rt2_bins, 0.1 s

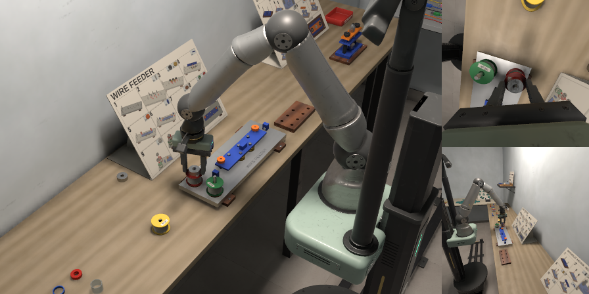R 461 159 85, 0 0 -100, 92 39 0, 45. Base. Camera -342 1155 1201, 45 -63 -63, -82 -58 0

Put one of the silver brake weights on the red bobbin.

0 128 128 128 128 128 128 152 128 128 128
